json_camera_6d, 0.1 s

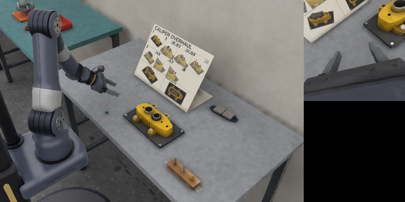R -179 -58 1558, 76 35 55, 26 62 -74, 73. Base. Camera 1043, 0 -76 -64
{"arm": {"position": [-0.179, -0.058, 1.558], "rotation": [0.599, -0.704, -0.382, 0.258, 0.621, -0.740], "gripper": 0.073}, "base": [0.000, 0.000, 0.000]}

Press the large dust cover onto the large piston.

{"arm": {"position": [-0.221, -0.076, 1.591], "rotation": [0.577, -0.754, -0.314, 0.392, 0.593, -0.704], "gripper": 0.073}, "base": [0.000, 0.000, 0.000]}
